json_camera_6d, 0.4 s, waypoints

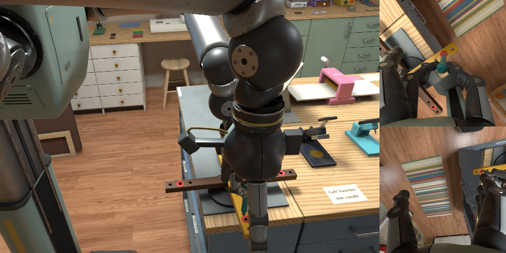R 84 119 441, 2 85 53, -2 -53 85, 126, tips 0 -75 145, 23 74 147, 0 74 147, -23 74 147. L 137 153 725, 25 87 42, -52 49 -70, 7, tips 0 12 144, 23 -78 145, 0 -12 146, -23 -79 145. Base. Camera 1544, -2 -84 -54
{"right": {"position": [0.084, 0.119, 0.441], "rotation": [-1.000, 0.028, -0.002, -0.016, -0.532, 0.846], "gripper": 0.126, "thumb": [0.000, -0.075, 0.145], "index": [0.023, 0.074, 0.147], "middle": [0.000, 0.074, 0.147], "ring": [-0.023, 0.074, 0.147]}, "left": {"position": [0.137, 0.153, 0.725], "rotation": [0.819, 0.040, -0.573, -0.516, 0.489, -0.703], "gripper": 0.007, "thumb": [0.000, 0.012, 0.144], "index": [0.023, -0.078, 0.145], "middle": [0.000, -0.012, 0.146], "ring": [-0.023, -0.079, 0.145]}, "base": [0.000, 0.000, 0.000]}

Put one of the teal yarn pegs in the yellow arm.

{"right": {"position": [0.084, 0.119, 0.441], "rotation": [-1.000, 0.028, -0.002, -0.016, -0.533, 0.846], "gripper": 0.126, "thumb": [0.000, -0.075, 0.145], "index": [0.023, 0.074, 0.147], "middle": [0.000, 0.074, 0.147], "ring": [-0.023, 0.074, 0.147]}, "left": {"position": [0.140, 0.161, 0.721], "rotation": [0.816, 0.057, -0.575, -0.515, 0.525, -0.678], "gripper": 0.000, "thumb": [0.000, -0.015, 0.127], "index": [0.023, -0.078, 0.144], "middle": [0.000, 0.032, 0.113], "ring": [-0.023, -0.079, 0.145]}, "base": [0.000, 0.000, 0.000]}
